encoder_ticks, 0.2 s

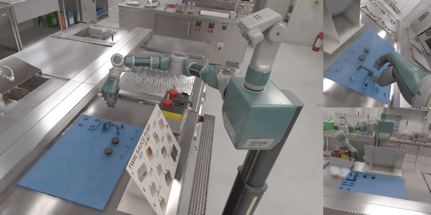R joints 69 62 -66 64 114 -79 -72, 572 -376 183, -2 1 -100, 36 93 0, 24, tips 15 27 124, 24 67 125, 7 66 125, -10 40 66, -22 39 59. Torso joints 838. Base. Camera 475 683 892, -12 -82 -57, -99 10 8
2836,2749,1294,2772,3346,1152,1227,24,15,27,124,24,67,125,7,66,125,-10,40,66,-22,39,59,838,0,0,2048

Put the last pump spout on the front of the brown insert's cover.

2811,2671,1293,2690,3328,1185,1187,25,15,27,124,24,67,125,7,66,125,-10,40,66,-21,39,59,838,0,0,2048
